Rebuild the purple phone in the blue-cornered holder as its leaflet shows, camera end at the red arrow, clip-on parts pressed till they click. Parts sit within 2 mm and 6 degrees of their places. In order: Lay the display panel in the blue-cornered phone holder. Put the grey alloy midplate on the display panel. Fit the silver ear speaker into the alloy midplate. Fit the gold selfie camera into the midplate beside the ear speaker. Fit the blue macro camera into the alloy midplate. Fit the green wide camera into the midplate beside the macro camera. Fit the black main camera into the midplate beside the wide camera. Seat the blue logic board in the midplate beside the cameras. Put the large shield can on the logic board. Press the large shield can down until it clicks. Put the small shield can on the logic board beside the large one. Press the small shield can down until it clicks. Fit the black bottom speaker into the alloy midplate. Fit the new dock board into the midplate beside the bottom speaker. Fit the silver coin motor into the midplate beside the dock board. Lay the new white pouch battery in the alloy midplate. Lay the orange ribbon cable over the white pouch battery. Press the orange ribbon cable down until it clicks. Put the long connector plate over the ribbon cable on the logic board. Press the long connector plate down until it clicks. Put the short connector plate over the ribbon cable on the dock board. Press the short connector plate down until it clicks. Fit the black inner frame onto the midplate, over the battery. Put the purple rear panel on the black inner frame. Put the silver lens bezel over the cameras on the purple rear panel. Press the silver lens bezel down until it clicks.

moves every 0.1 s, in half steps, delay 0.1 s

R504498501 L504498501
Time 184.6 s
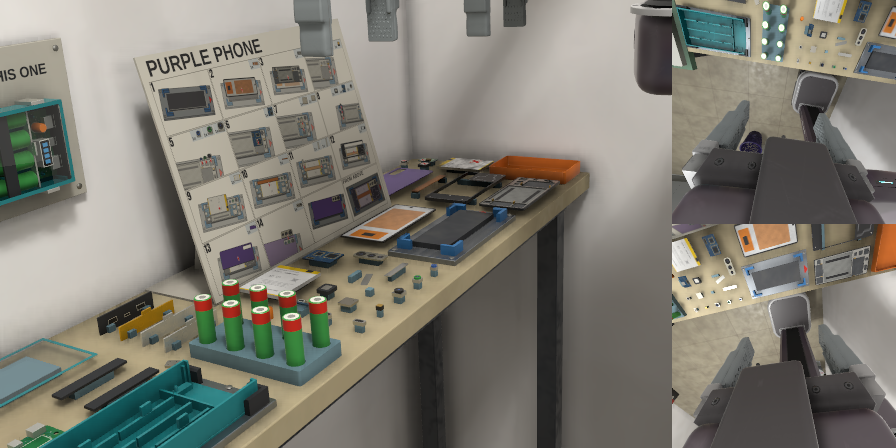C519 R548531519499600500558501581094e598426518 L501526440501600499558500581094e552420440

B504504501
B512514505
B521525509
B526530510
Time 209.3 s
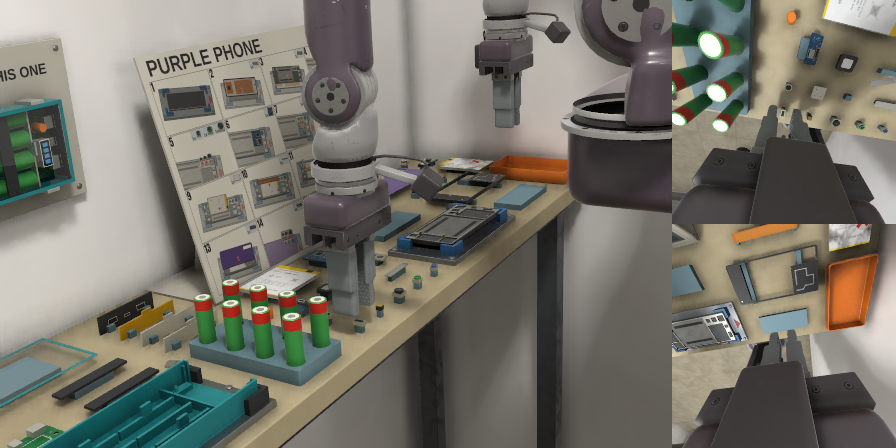C519 R561573570500600500556500583012e586456545 L497596456500600500555500583021e509469452

hold
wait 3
L502504499500502500493
L502512499
Re500500498 L502514499e480512505
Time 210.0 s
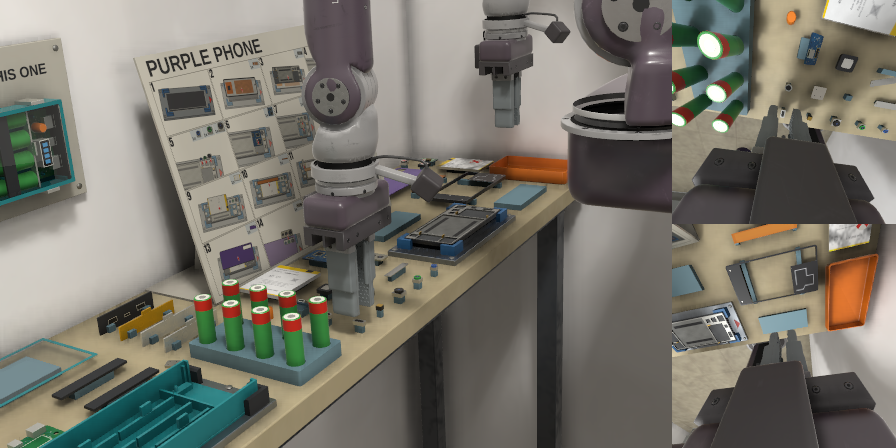C519 R561573570500600500556500583012e586456545 L497597456500600500556500583014e508470453

L502512499e482512506
L502510499e489510503
L502506499e493508502
hold
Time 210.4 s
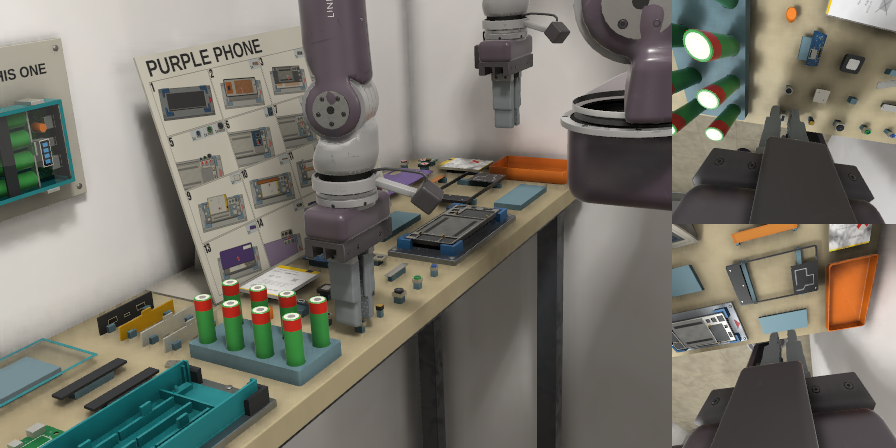C519 R560573570500600500556500583012e586456545 L497600456500600500556500583014e505472454

hold
L502498499500500500486
hold
hold
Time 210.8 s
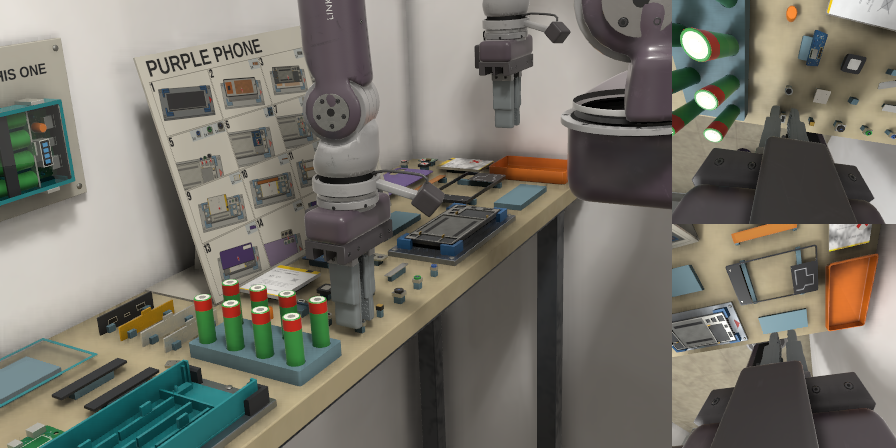C519 R561573570500600500556500583012e586456545 L497600456500600500556500583014e505472454

hold
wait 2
L502492500
L502482500
L504472501
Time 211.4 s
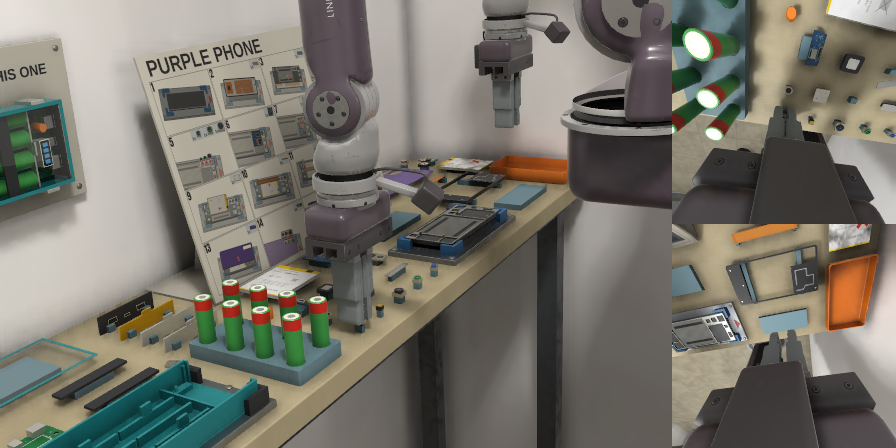C519 R560573570500600500556500583012e586456545 L497599456500600500556500583006e505472454

L505468503
L512474519
L524486537
L537494559
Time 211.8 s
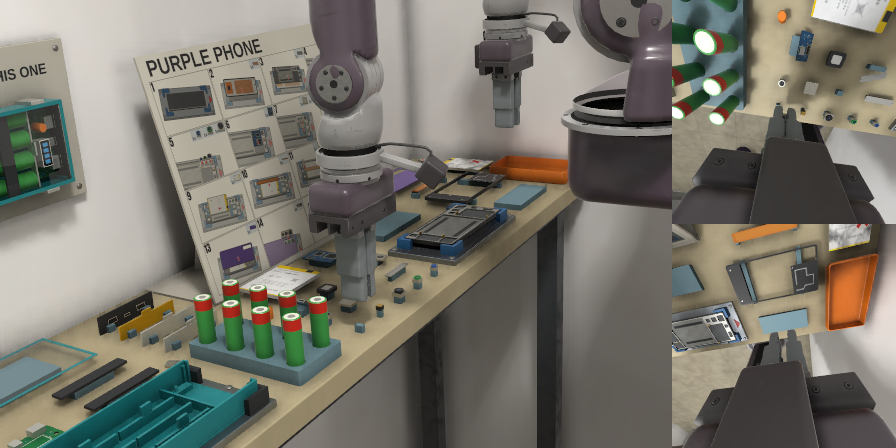C519 R561573570500600500556500583012e586456545 L499593459500600500556500583006e509466454

L545498575
L549498584e548502565
Re498500501 L550494587500500500500e562500559
L549492586
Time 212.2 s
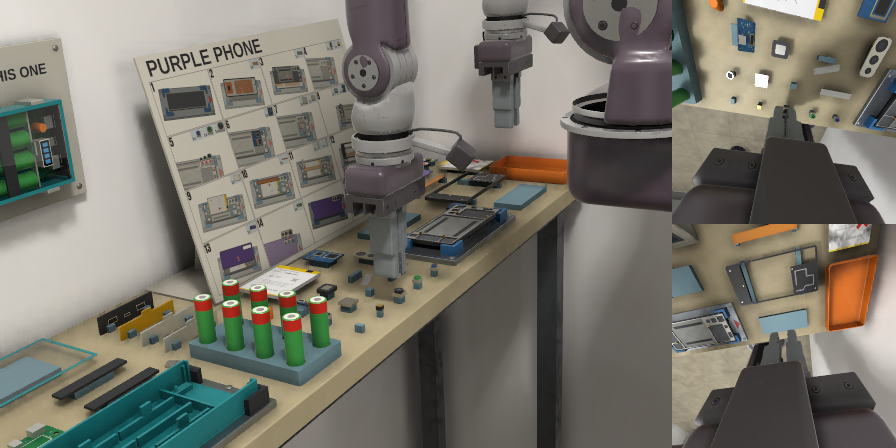C519 R560573570500600500556500583012e586456544 L508594473500600500556500583006e516466468

L550496589
L550498589
L550498587
L553500585502500499500
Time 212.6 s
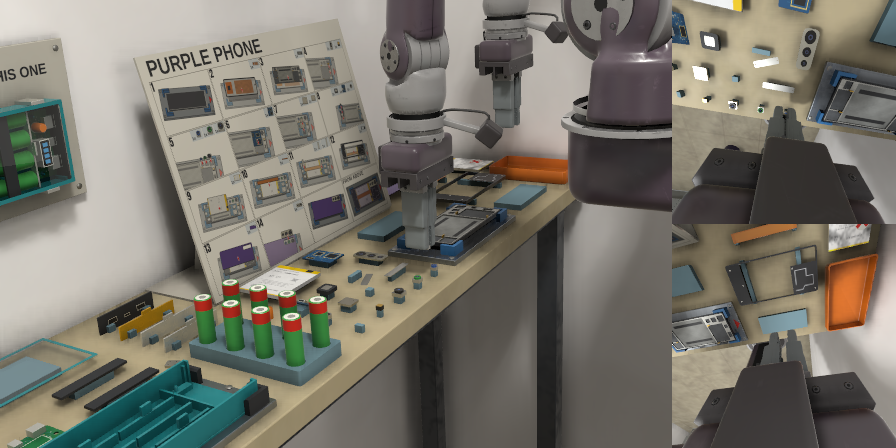C519 R561573570500600500556500583012e585456545 L520593495499600499556501583006e529467480

L555500586
L553498585
L553498585
L551500585
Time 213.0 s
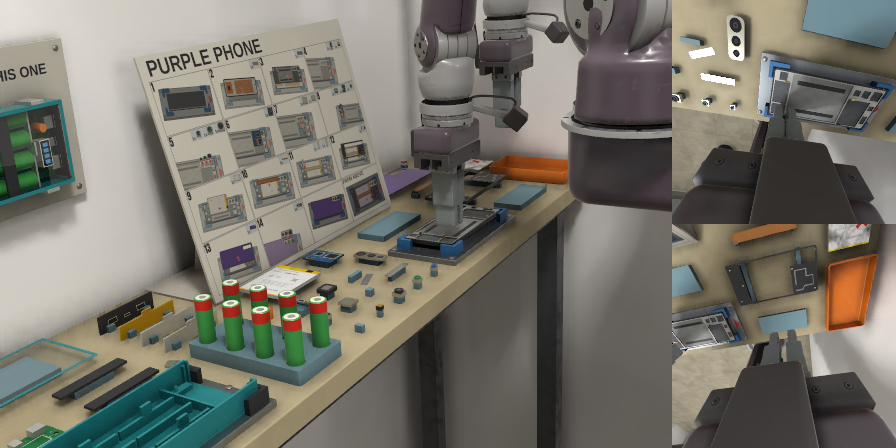C519 R561573570500600500556500583012e585456545 L529593512499600499556501583006e540469490

L551500585
L548502580
L542504570
L534506554
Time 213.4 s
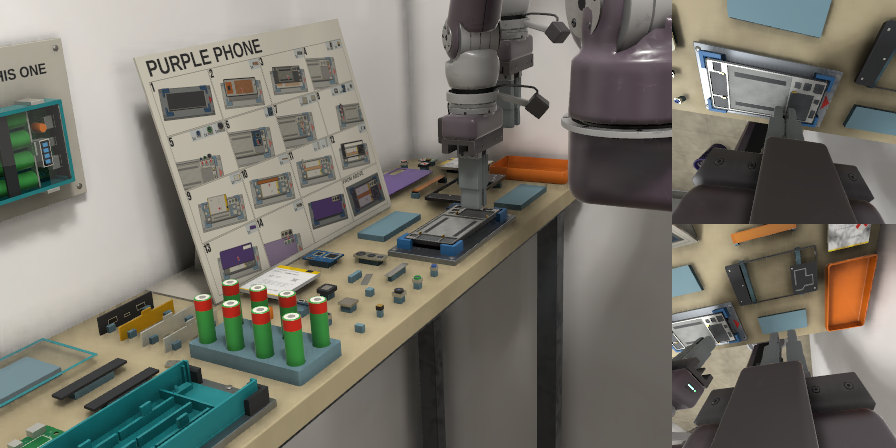C519 R561573571500600500556500583012e585456545 L541594532499600499556501583006e549474497

L525506539
L515504522502500499500
L506502510
hold
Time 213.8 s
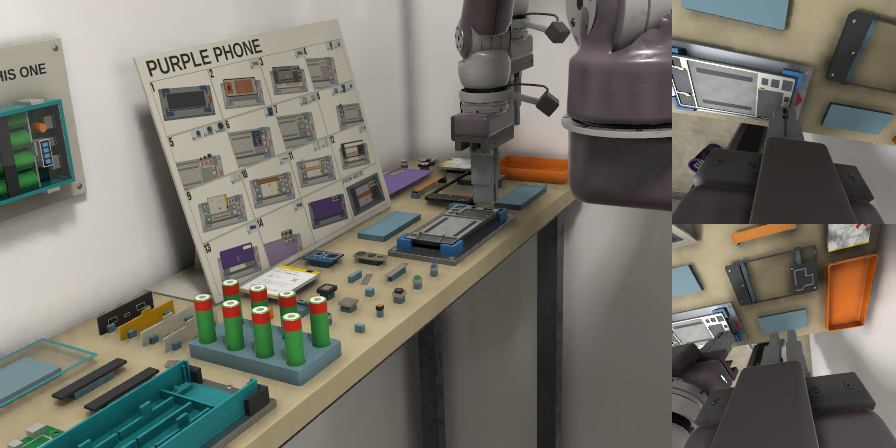C519 R561573570500600500556500583012e585456545 L546595540499600500555501583006e553478501

hold
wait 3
L499498496
hold
hold
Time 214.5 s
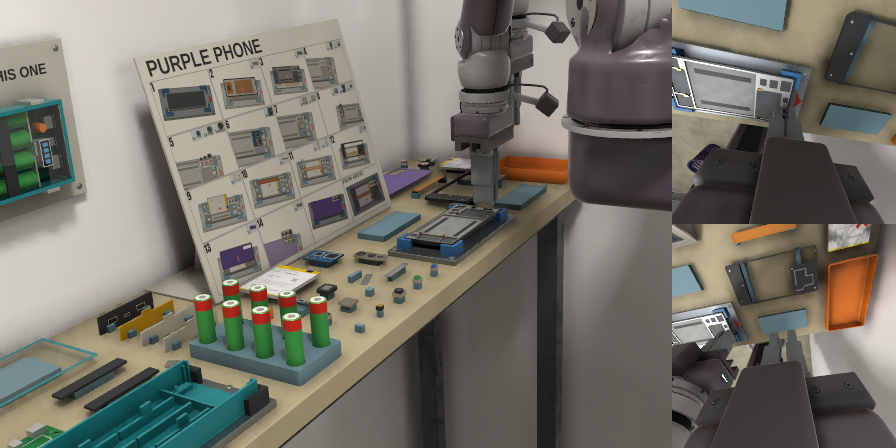C519 R561573570500600500556500583012e585456545 L546595540499600500556500583006e553478501

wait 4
L499502498
L499504498
L500506498
L500506498
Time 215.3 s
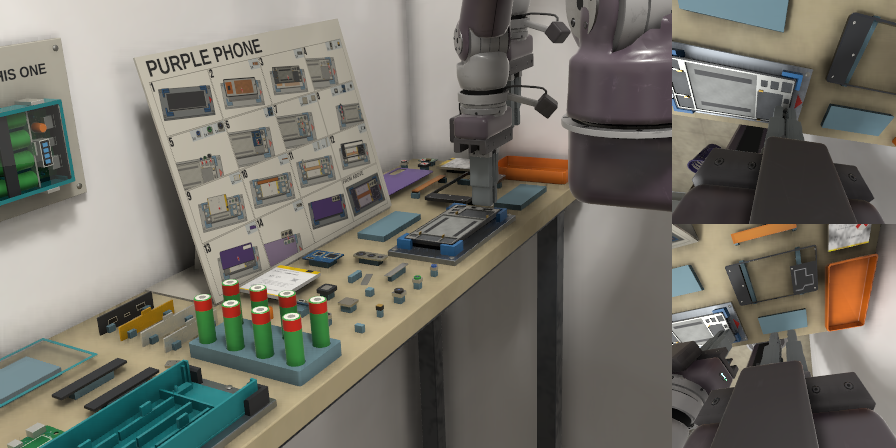C519 R561573570500600500556500583012e585456545 L546596540499600500555500583006e553479502

L501504496
L500504498
hold
L498500500
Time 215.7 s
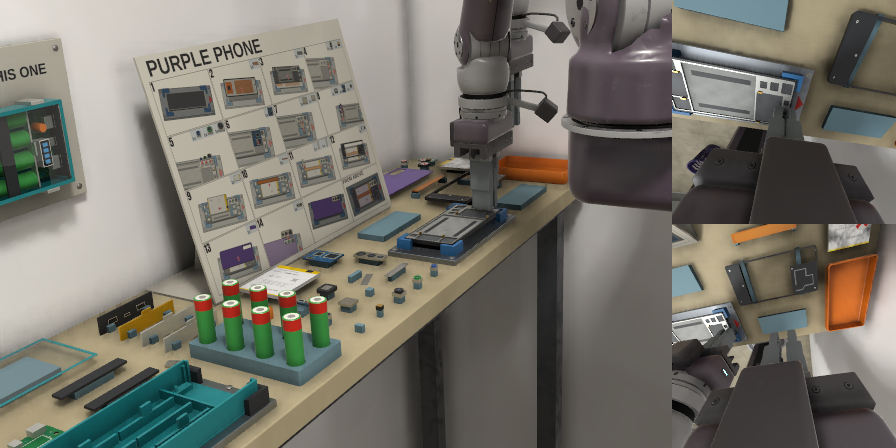C519 R561573570500600500556500583012e585456545 L546597540499600500555500583006e553480502

hold
L498500500
hold
L500498498
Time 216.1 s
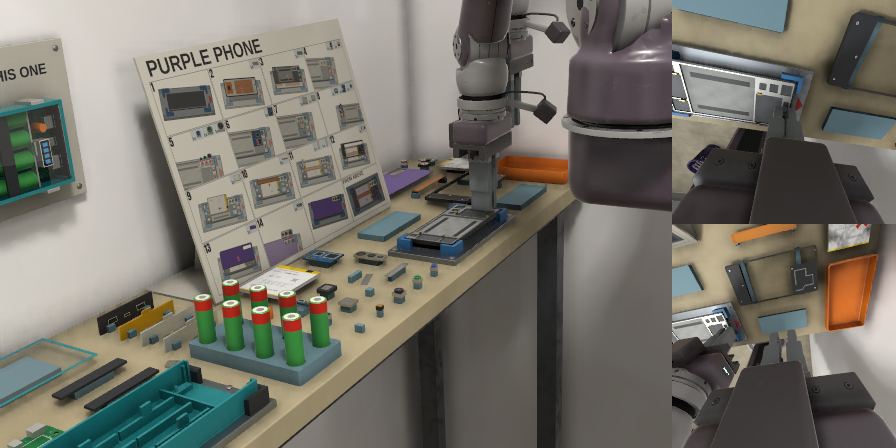C519 R561573570500600500556500583012e585456545 L545598540500600500555500583006e553480502

hold
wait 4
L501498496500500500510
L501498496500500500504
L500496498
